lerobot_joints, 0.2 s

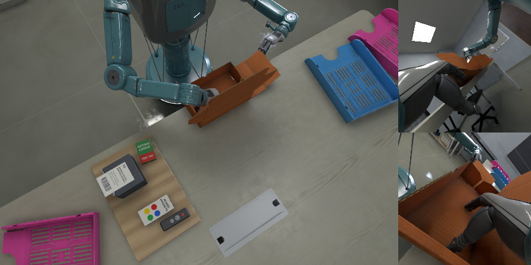R joints 63 33 -48 91 79 -81 -47, 530 -137 771, 1 -7 -100, 3 100 -7, 96, tips 15 -12 123, 21 104 125, 4 106 125. L joints 10 22 12 92 109 -81 -87, 446 212 742, 26 -72 -64, -21 60 -77, 78, tips 15 0 125, 21 -93 126, 4 -93 125. Torso joints 183. Base. Camera 902 -425 1744, -28 18 -94, 55 84 0
{"right_j1.pos": 62.6, "right_j2.pos": 33.4, "right_j3.pos": -47.6, "right_j4.pos": 91.3, "right_j5.pos": 79.4, "right_j6.pos": -81.1, "right_j7.pos": -47.0, "right_grip.pos": 100, "right_thumb_x.pos": 14.8, "right_thumb_y.pos": -12.0, "right_thumb_z.pos": 122.9, "right_index_x.pos": 20.6, "right_index_y.pos": 104.0, "right_index_z.pos": 124.8, "right_middle_x.pos": 4.2, "right_middle_y.pos": 106.3, "right_middle_z.pos": 125.3, "left_j1.pos": 10.2, "left_j2.pos": 21.9, "left_j3.pos": 12.2, "left_j4.pos": 92.0, "left_j5.pos": 109.1, "left_j6.pos": -81.2, "left_j7.pos": -87.1, "left_grip.pos": 81, "left_thumb_x.pos": 15.3, "left_thumb_y.pos": 0.1, "left_thumb_z.pos": 124.7, "left_index_x.pos": 20.9, "left_index_y.pos": -93.0, "left_index_z.pos": 125.7, "left_middle_x.pos": 3.9, "left_middle_y.pos": -92.6, "left_middle_z.pos": 125.3, "t1.pos": 182.8, "forward.pos": 0.0, "left.pos": 0.0, "turn_left.pos": 0.0}

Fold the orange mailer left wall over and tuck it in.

{"right_j1.pos": 62.9, "right_j2.pos": 32.8, "right_j3.pos": -48.9, "right_j4.pos": 90.5, "right_j5.pos": 78.0, "right_j6.pos": -81.9, "right_j7.pos": -46.4, "right_grip.pos": 100, "right_thumb_x.pos": 14.8, "right_thumb_y.pos": -12.1, "right_thumb_z.pos": 122.9, "right_index_x.pos": 20.7, "right_index_y.pos": 105.7, "right_index_z.pos": 124.0, "right_middle_x.pos": 4.1, "right_middle_y.pos": 101.6, "right_middle_z.pos": 127.2, "left_j1.pos": 10.8, "left_j2.pos": 22.1, "left_j3.pos": 12.3, "left_j4.pos": 97.9, "left_j5.pos": 109.7, "left_j6.pos": -79.6, "left_j7.pos": -80.9, "left_grip.pos": 81, "left_thumb_x.pos": 15.4, "left_thumb_y.pos": 0.1, "left_thumb_z.pos": 124.8, "left_index_x.pos": 21.2, "left_index_y.pos": -92.7, "left_index_z.pos": 125.4, "left_middle_x.pos": 3.9, "left_middle_y.pos": -93.8, "left_middle_z.pos": 125.2, "t1.pos": 182.3, "forward.pos": 0.0, "left.pos": 0.0, "turn_left.pos": 0.0}
